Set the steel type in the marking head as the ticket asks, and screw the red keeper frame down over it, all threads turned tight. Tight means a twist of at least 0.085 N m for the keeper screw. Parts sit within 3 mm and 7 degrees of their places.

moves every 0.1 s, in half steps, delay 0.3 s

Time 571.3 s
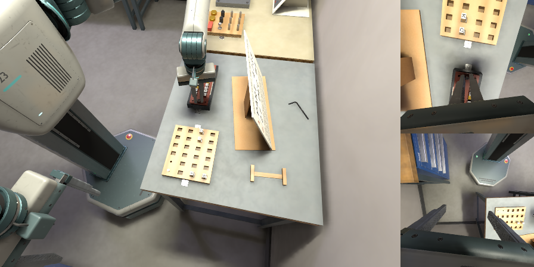C563 R426620258500600500537500593128e380570190 L488675377500600500401500489018e488591461

L498498499500454500500
L498498499500410500500
L500498500500372500500
L499498502500354500500
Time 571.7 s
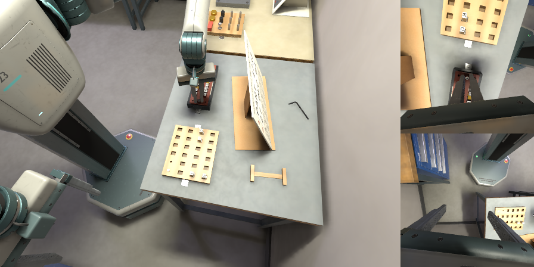C563 R426620258500600500537500593128e380570190 L488675377500600500401500486014e488591461

L499498502500348500500e499512497
L497498501500346500500
L497498501500346500500
L497498501500346500500
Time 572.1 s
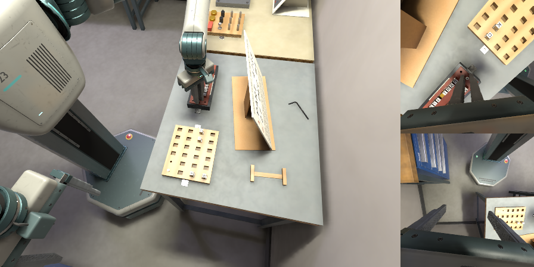C563 R426620258500600500537500593128e380570190 L489675377500600500430500429014e487593461

L499498502500346500500e499510497
L500498500500344500500
L500500500500344500500
L497500501500344500500
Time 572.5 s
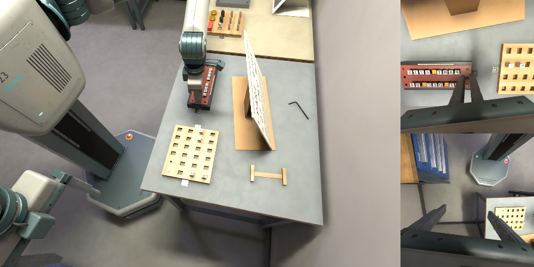C563 R426620258500600500537500593128e380570190 L488675377500600500505500400014e487595461

L497498501500346500500
L497498501500346500500e500508500
L500498500500346500500
L500498500500344500500
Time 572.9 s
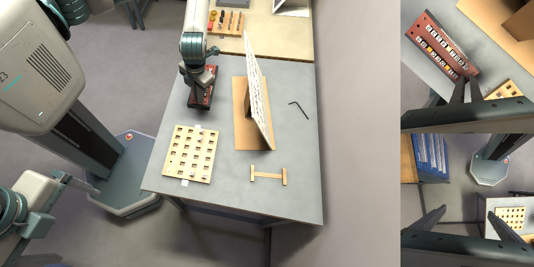C563 R426620258500600500537500593128e380570190 L489675377500600500578500437014e487597461

L497498501500344500500
L497498501500344500500
L497498501500346500500
L497498501500346500500e499512497
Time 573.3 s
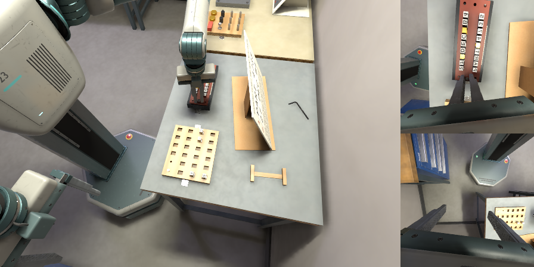C563 R426620258500600500537500593128e380570190 L489675377500600500599500515014e486598462

L499498502500346500500
L500498500500344500500
L500498500500344500500
L497498501500344500500e498514499
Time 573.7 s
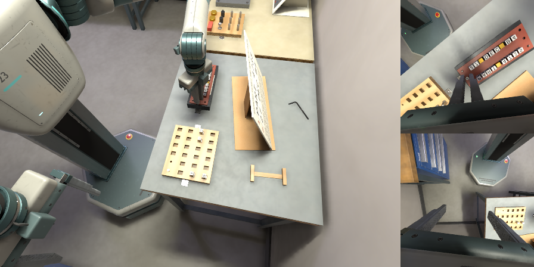C563 R426620258500600500537500593128e380570190 L488675377500600500555500584014e486601462

L497498501498346499500
L497498501500346500500
L497498501500346500500e497514501
L500498500500352500500
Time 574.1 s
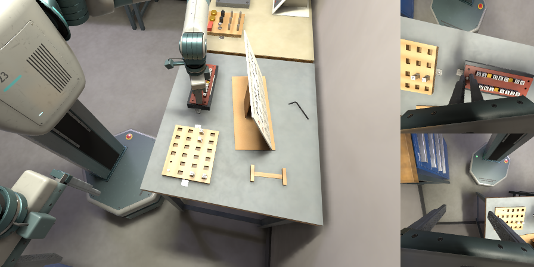C563 R426620258500600500537500593128e380570190 L489675377500600500474500597014e486603462

L497500501500390500500
hold
hold
L499498502498492499486
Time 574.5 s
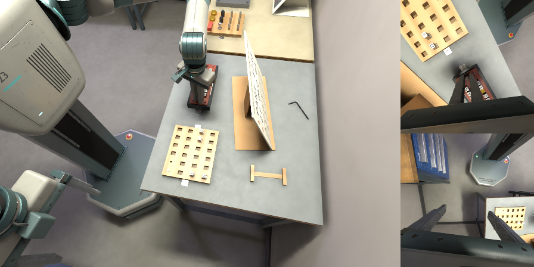C563 R426620258500600500537500593128e380570190 L488675377500600500412500548014e485605462

hold
hold
L497498501500500500500
L497498501500506500500
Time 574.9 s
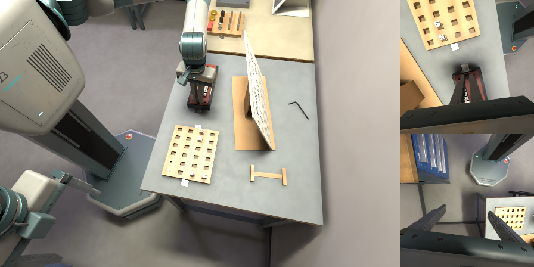C563 R426620258500600500537500593128e380570190 L488675377500600500405500531009e485606462

L497498501500546500500
L497498501500590500500e505488496
L497498501500628500500
L497498501500644500500
L497498501500650500500
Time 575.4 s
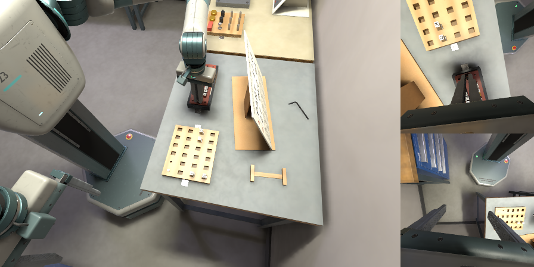C563 R426620258500600500537500593128e380570190 L488675377500600500407500536008e484606462

L497498501500654500500e507482497
L497498501500654500500
L497498501500654500500
L497498501500654500500
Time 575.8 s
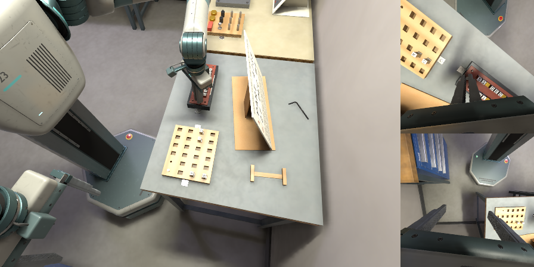C563 R426620258500600500537500593128e380570190 L489675377500600500453500588008e485604462

L497498501500654500500
L497498501498656499500e504482498
L497498501498656499500
L497498501500654500500
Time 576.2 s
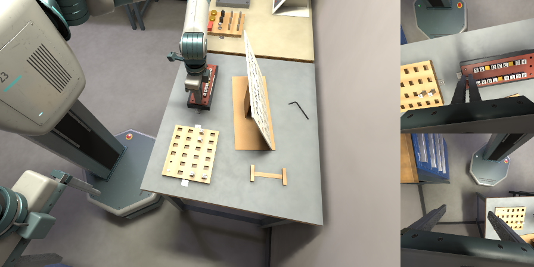C563 R426620258500600500537500593128e380570190 L489675377500600500533500594008e486602462

L499498502500654500500
L499498502500654500500
L499498502500654500500
L499498502500654500500e505484496
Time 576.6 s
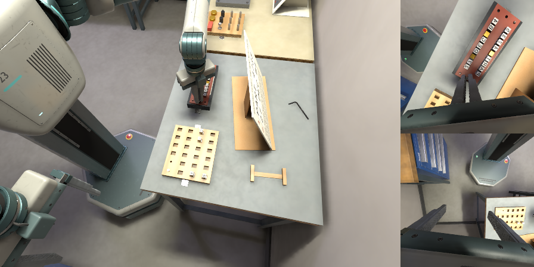C563 R426620258500600500537500593128e380570190 L488675377500600500592500538008e486599462

L499498502500654500500
L499498502500654500500
L499498502501656498500
L499498502498656499500
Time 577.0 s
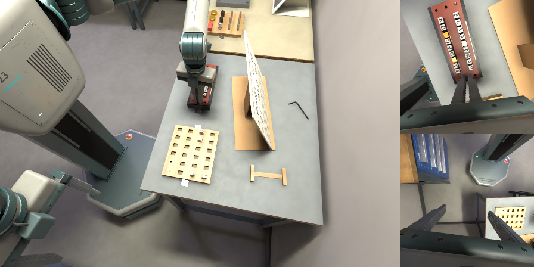C563 R426620258500600500537500593128e380570190 L488675377500600500591500458008e487598462

L499498502498656499500e503484499
L499498502498654499500
L499498502498654499500
L499498502500654500500
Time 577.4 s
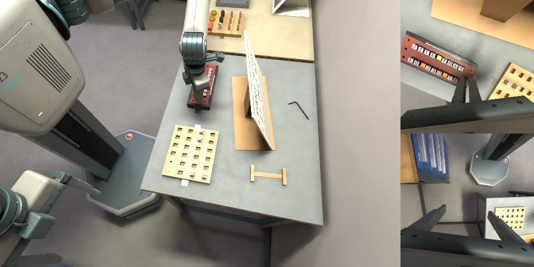C563 R426620258500600500537500593128e380570190 L488675377500600500529500404008e487596461

L499498502500654500500e505482496
L499498502500654500500
L499498502500646500500
L499498502500608500500
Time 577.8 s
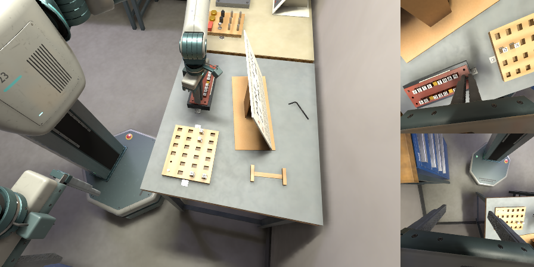C563 R426620258500600500537500593128e380570190 L488675377500600500449500414008e487593461

L497498501498564499500
hold
hold
hold
